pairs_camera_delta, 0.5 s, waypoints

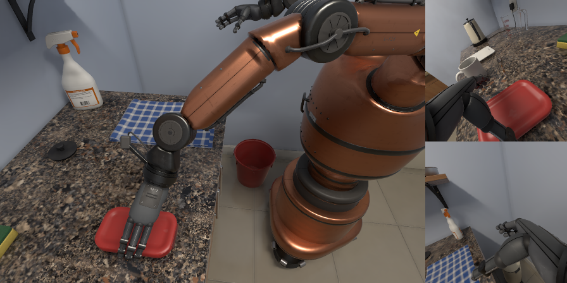R 46 -378 764, -74 67 1, -52 -58 63, 81, tips 13 -10 103, 18 89 104, 3 90 105, -11 90 102. L -159 167 487, -36 61 71, 12 -72 68, 81, tips 13 31 89, 18 -110 90, 3 -110 91, -11 -111 88. Camera 521, -1 -72 -70

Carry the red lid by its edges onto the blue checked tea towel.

R: position x=+0 y=+0 z=+0 | L: position x=-10 y=+26 z=+28 thumb thumb_x=+0 thumb_y=-2 thumb_z=+3 index index_x=+0 index_y=+3 index_z=+3 middle middle_x=+0 middle_y=+3 middle_z=+3 ring ring_x=+0 ring_y=+3 ring_z=+3
